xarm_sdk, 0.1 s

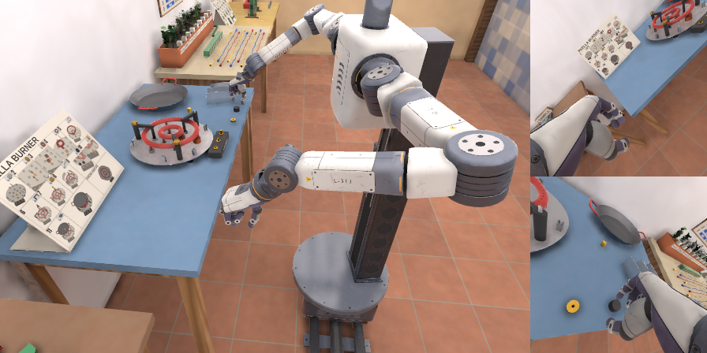R 473 -531 84, 0 -1 -100, 81 -59 0, 24, tips 15 20 124, 15 74 125, 6 43 74, -10 40 66, -21 39 60. L 420 410 223, 0 -1 -100, -94 34 0, 25, tips 15 -27 124, 24 -67 126, 7 -67 126, -10 -40 66, -21 -40 60. Base. Camera 380 981 819, -2 -78 -63, -100 3 -1
right.set_servo_cartesian([472.7, -531.3, 83.9, 179.9, 0.4, 53.9])
right.set_gripper_position(215)
right.move_thumb(15.2, 19.6, 124.1)
right.move_index(14.9, 74.4, 125.2)
right.move_middle(5.9, 43.2, 73.7)
right.move_ring(-9.7, 40.0, 66.2)
right.move_little(-21.5, 39.2, 60.0)
left.set_servo_cartesian([420.3, 409.9, 222.8, -180.0, -0.6, -109.9])
left.set_gripper_position(221)
left.move_thumb(14.8, -26.7, 124.3)
left.move_index(23.8, -66.8, 125.5)
left.move_middle(6.8, -66.6, 125.6)
left.move_ring(-9.8, -39.9, 66.0)
left.move_little(-21.2, -39.5, 59.5)
base.move(0.0, 0.0, 0.0)

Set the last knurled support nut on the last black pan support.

right.set_servo_cartesian([488.8, -488.0, 73.9, 180.2, -0.2, 62.9])
right.set_gripper_position(213)
right.move_thumb(15.1, 20.1, 124.5)
right.move_index(14.6, 74.5, 125.2)
right.move_middle(5.8, 43.3, 73.8)
right.move_ring(-10.5, 40.1, 65.8)
right.move_little(-21.3, 39.2, 60.1)
left.set_servo_cartesian([420.3, 410.0, 222.7, -180.0, -0.6, -109.9])
left.set_gripper_position(219)
left.move_thumb(14.8, -26.4, 124.5)
left.move_ring(-9.8, -39.9, 65.8)
left.move_little(-21.5, -39.6, 59.0)
